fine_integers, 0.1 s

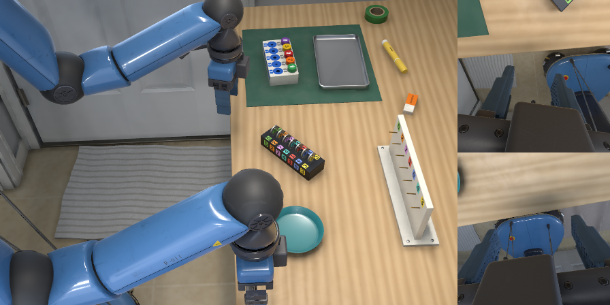R 550 -117 134, 0 0 -100, 0 -100 0, 94. L 516 335 100, -1 0 -100, -28 -96 0, 50. Camera 535 -515 905, -2 66 -75, 100 -2 -4
55005,-11730,13367,31410,12,-4,9400,51586,33500,10002,-31095,4392,106,5026

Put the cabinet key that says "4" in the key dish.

54986,-11728,13361,31415,13,-3,9400,55153,31263,9865,-30685,6825,-17,3580
